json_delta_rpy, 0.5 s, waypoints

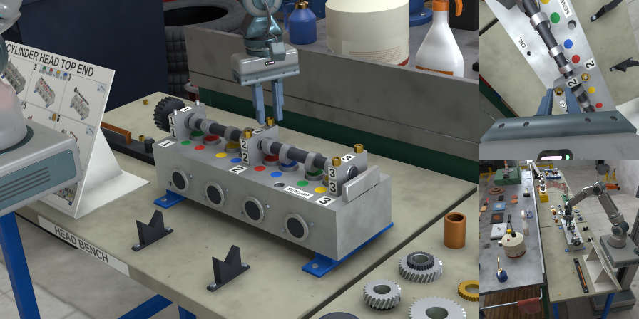R 436 -359 192, 0 -1 -100, -91 42 0, 23. Base. Camera -470 -1262 712, 61 67 -43, 71 -70 -9

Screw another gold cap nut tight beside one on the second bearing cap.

{"arm": {"rotation": {"roll": 0.4, "pitch": -0.3, "yaw": 64.7}}, "base": {"forward": 0.3, "left": 0.0, "turn_left": 0.0}}
